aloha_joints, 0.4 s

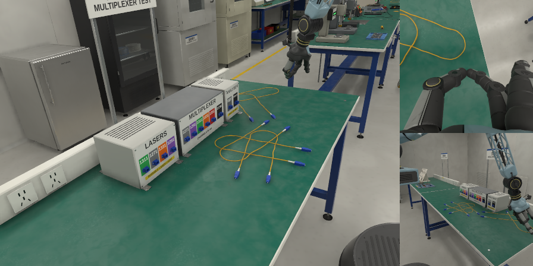R joints 51 59 3 95 -6 4 78, 594 -592 99, 28 -26 -92, -55 -83 7, 0, tips 0 -11 175, 30 111 168, 0 9 178, -30 110 169. Torso joints 673. Camera 516 1005 585, 31 -83 -46, -95 -32 -7
[0.889, 1.036, 0.056, 1.653, -0.098, 0.063, 1.367, 0.00, 0.000, -0.011, 0.175, 0.030, 0.111, 0.168, 0.000, 0.009, 0.178, -0.030, 0.110, 0.169, 0.673]

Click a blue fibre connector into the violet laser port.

[0.889, 1.032, 0.056, 1.655, -0.094, 0.065, 1.363, 0.00, 0.000, -0.009, 0.175, 0.030, 0.116, 0.164, 0.000, 0.006, 0.177, -0.030, 0.116, 0.164, 0.630]
